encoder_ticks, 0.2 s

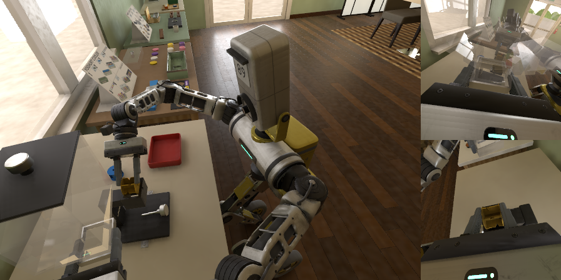R joints 109 38 -85 90 -55 54 -21, 501 -7 210, 23 79 -57, 96 -28 0, 40. L joints 92 25 -43 30 -48 103 -68, 572 165 250, -10 -98 -17, -100 10 0, 66. Torso joints 225. Base. Camera 399 444 700, -25 -69 -68, -92 39 -7
3293,2476,1081,3078,1417,2661,1805,40,3100,2335,1554,2389,1498,3215,1277,66,225,0,0,2048

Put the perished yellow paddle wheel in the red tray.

3336,2474,1080,3063,1424,2687,1835,29,3099,2336,1555,2393,1500,3213,1279,56,224,0,0,2048
